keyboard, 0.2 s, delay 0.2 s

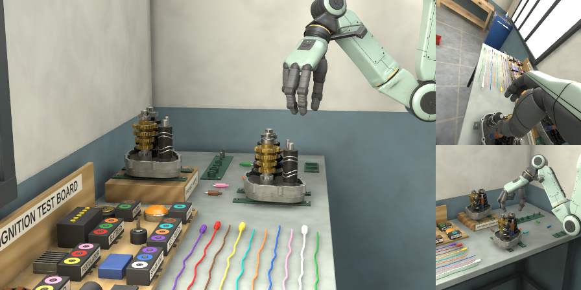R 212 211 1456, -2 100 0, -59 -1 -81, 59, tips 20 17 148, 31 95 150, 8 96 150, -13 48 79. Base. Camera 457, 0 21 98, 100 0 0

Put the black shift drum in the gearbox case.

esc
